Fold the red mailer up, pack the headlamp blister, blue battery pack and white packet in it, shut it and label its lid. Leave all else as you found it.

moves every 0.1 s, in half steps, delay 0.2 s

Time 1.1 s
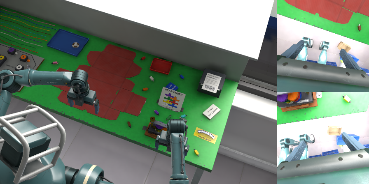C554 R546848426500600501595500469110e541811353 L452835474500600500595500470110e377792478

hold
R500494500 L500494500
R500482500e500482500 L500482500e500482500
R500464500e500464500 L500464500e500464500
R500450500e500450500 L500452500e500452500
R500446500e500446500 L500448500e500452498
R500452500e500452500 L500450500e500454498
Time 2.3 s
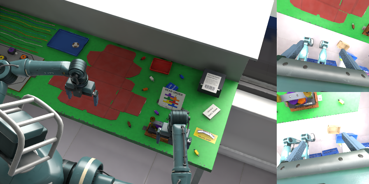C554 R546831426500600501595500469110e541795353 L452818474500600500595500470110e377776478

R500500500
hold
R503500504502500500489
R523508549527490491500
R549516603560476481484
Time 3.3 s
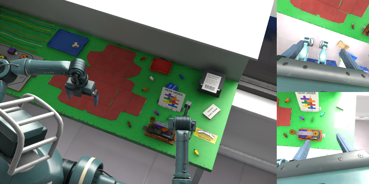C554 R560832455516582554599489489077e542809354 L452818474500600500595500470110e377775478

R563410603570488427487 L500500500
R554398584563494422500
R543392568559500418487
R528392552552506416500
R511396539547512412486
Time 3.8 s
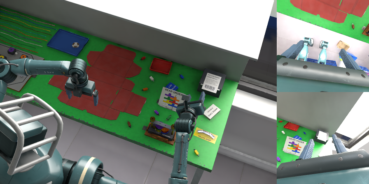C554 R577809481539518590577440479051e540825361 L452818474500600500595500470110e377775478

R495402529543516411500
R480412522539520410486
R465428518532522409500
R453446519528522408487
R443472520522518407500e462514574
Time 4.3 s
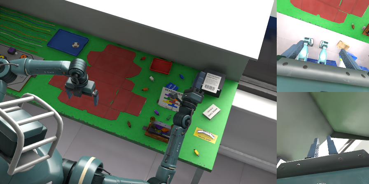C554 R577785489537452579512418444022e530846383 L452818474500600500595500470110e377775478

R437500521515516404487e485494553
R436536519509508403500e508476531
R438568519501500402500
R429586515493490404500
R411588514489482402500
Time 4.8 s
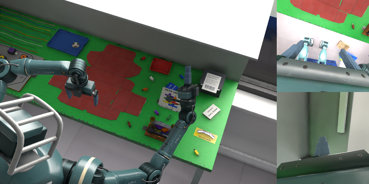C554 R563783494497426568447444436000e522849400 L452818474500600500595500470110e377775478

R394578511489474404500
R386568508492470408500
R383560505496466407500
R386552500500464409500
R394544497504462408500
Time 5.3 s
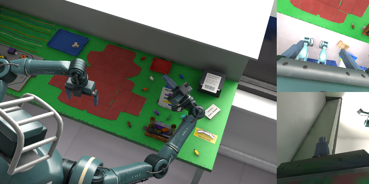C554 R536805498430468563433501426000e529836404 L452818474500600500595500470110e377775478

R405542493507460411500
R416540487511456413500
R428540484513454414500
R442538482515454416500
R454536480516452418500
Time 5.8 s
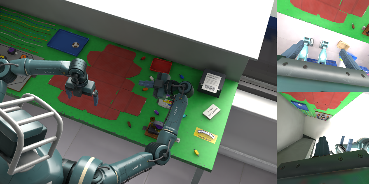C554 R511817497412534533484544412000e530823412 L452818474500600500595500470110e377775478

R466534478514448420500
R475532476514444420500e500446514
R483530475515440422500e507438503
R493530473511438427500e508436497
R503530471508438430500e504436497 Le500502500
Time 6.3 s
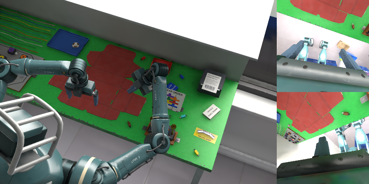C554 R501826492444582510551543425000e529812418 L452818474500600500595500470110e377775478

R511528470504438432500e503442495
R510518478500456453500e500466498
R506508489498480480500
hold
hold
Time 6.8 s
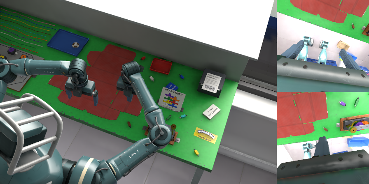C554 R502833484500600500595500469000e530797417 L451818474500600500595500470110e377775478

hold
B506502499
B517505496
B532508492
B545512488
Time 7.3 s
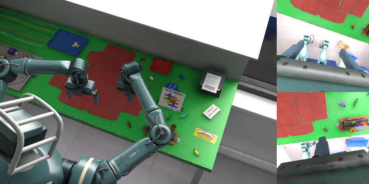C554 R502833485500600500595500469000e530797418 L452818474500600500595500470110e377775479

R501502504 B555514486
B559516485
B559515484
B556515485
B549513487
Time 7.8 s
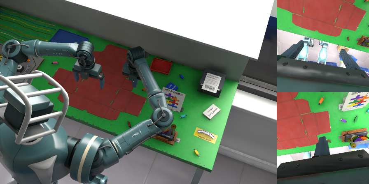C554 R509833508500600500594500465000e533797437 L458818500500600500594500466110e383775504

B538510490
B524506494
B510503497
hold
hold
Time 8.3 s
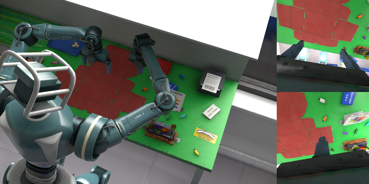C554 R515833526500600500592500461000e537797456 L464818520500600500593500462110e390775529

hold
hold
hold
hold
R497518507 L477518529500500500478
R493536516 L456536559500500500460
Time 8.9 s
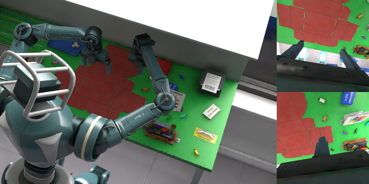C554 R515833525500600500592500461000e537797456 L464818519500600500592500462110e390775529

R489544520 L442548575500500500461
R491542518 L444546573500500500460
R494544513 L444544571500500500460
R494546511 L446544571500500500460
R494546509500498500500 L446546571500500500460
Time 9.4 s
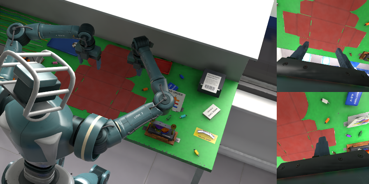C554 R514840528500600500592500461000e536801458 L455826531500600500592500462082e378781535

R495546507 L446548571500500502460
R497546505 L449552566500500502460
R497546505 L452562561500500500460
R496546503 L457572554500500500467e468528504
R498548502 L462578549e474532503
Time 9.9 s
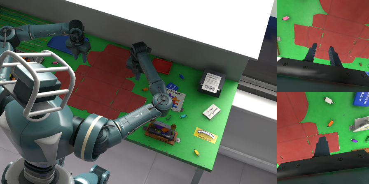C554 R512853531500600500592500462000e535806460 L439839551500600500592500462033e365789538

R498548502 L469582544e484536503
R498546502 L472588537
R497546505 L474588535
R496542503 L475582533
R498528502 L484554523
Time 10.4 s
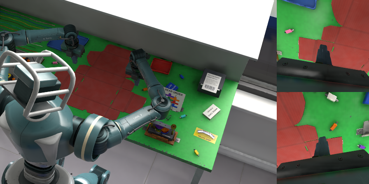C554 R512865532500600500592500462000e534811460 L429860564500600500592500462000e359798539

R500510500
hold
hold
hold
hold
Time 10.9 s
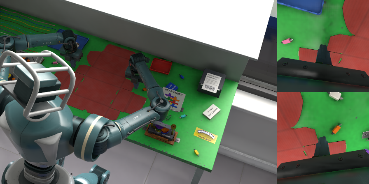C554 R511871532500600500592500462000e533814460 L426872568500600500592500462000e358804539

R497518505 L503518504
R493536507 L505536507
R493536505 L507536503
R492518503 L509518496
R488506502 L513506494
R485506505 L517506493
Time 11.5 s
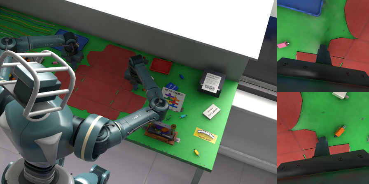C554 R510876533500600500592500462000e532816461 L426876569500600500592500462000e359807539

R487502504 L511502494498502498500
R494496501 L506496497
R494482501 L506482497
R492466503 L507466495
R485456507 L513456492
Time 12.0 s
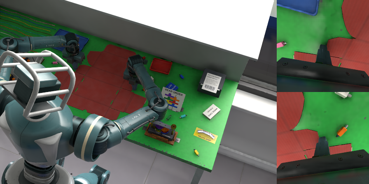C554 R509876533501600500592499461000e531816462 L428877569499600500592501461000e361807539

R479454510 L521456490
R470456514500500498500 L530458488500500502500
R470466512 L530464488
R498496500504500509500 L504494497496500491500
R528530489510500525500 L472528511490500475500
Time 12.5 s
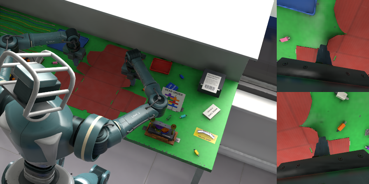C554 R506866535502600499592498461000e530812465 L431867567498600500592502462000e363802539

R536558485514500534500 L464558515486500466500
R523564490515500536500 L475564510485500464500
R508544497514500532500 L494544503486500468500
R494512503510500525500 L508512499489500473500
R483492507507500517500 L519492493493500483500
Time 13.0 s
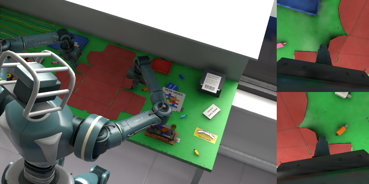C554 R510874533481598508590520462000e535818456 L427875569519598492590480462000e352810538

R479486508504500511500 L521484490496500491500
R475474510503500504500 L525472490
R472466511 L527466489500500500500
R460466517500498498500 L538468483
R458474518 L542474482
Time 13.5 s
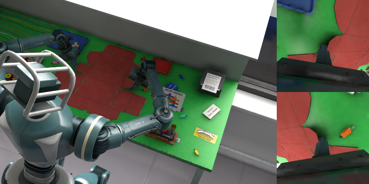C554 R507874534468594513586535464000e536821453 L430874568532594487587465464000e349812537

R451478521 L549478479e534486506
R447488522 L553488478e542488507
R445502522 L555504478
R445518522 L555518478
R451536521 L549536479
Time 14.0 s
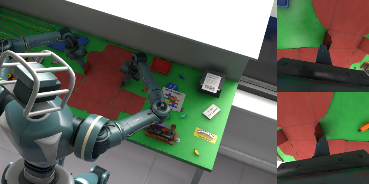C554 R496866539469594513587534464000e533818460 L441867563532594487587466464000e357809538

R458548518 L542546482
R472540511501500504500 L526538487499500496500
R489516504
R511482496497500492500 L487482506503500508500
R536456487492500479500 L464456517508500523500
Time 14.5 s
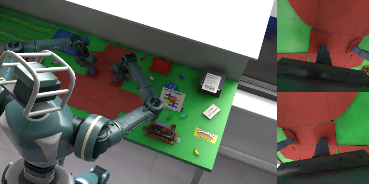C554 R484874544468594513587534464000e527822466 L453874558532594486587465464000e366813538

R569448486488500470500 L442450539514500532500
R586464479486500466500 L427464546514500534500
R578488437483500464500 L401488512515500536500
R557502388486500466500 L380502463514500534500
R517504367 L394506419
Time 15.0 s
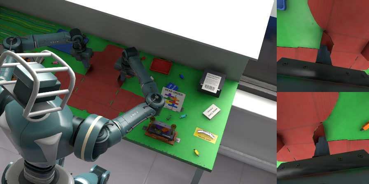C554 R493866542483598507591518463000e528814467 L445867563517598493591482462000e366805539

R483504373497500496500 L421504398503500504500e410486486
R472502377 L432500394e413486481
R474500379501500504500e536496416 L433498396498500498500
R469516384e527500424 L439516397
R464532399e516506442 L454532403
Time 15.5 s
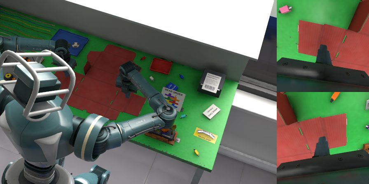C554 R499867511501600500592499462000e541812448 L418867545500600501592501462000e345799536

R475530437 L475530437
R490512475 L490512475
hold
R498500500498500500500
hold
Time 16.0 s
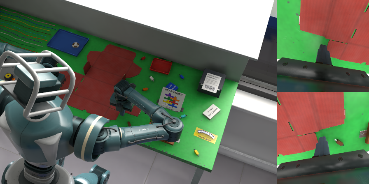C554 R494871490500600501592500462000e545813435 L408872527500600500592500462000e335801533

R498504500 L502502500
R496520501 L502518500
R492536499 L504534499
R490532502 L506532497
R491518504500502500500 L508518497
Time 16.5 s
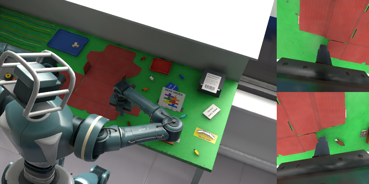C554 R493872490500600500592500462000e545814436 L408872527500600500592500462000e335802533

R491506506 L511506496
R485506507 L513504496
R487502506 L509500496498502498500
R492496503 L504494499
R492482503 L504480499
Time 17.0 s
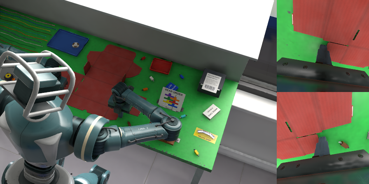C554 R491877490501600500592499461000e544816438 L410877526499600500592501462000e338804534

R492466503 L508464497500500498500
R487458506 L515456493
R479456510 L521456490
R472458511500498498500 L527458489500502502500
R472464511 L527466489
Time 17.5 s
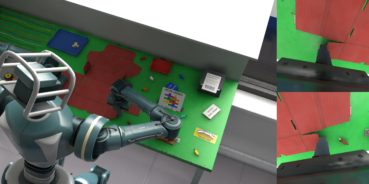C554 R490871491501600499592499461000e543814439 L411871526499600500592500462000e338801534

R498496500504500509500 L502496500496500491500
R528528489510500525500 L472526511490500475500
R534556484514500534500 L464556513486500466500
R523564490515500536500 L477564510485500464500
R508544497514500532500 L494544503486500470500
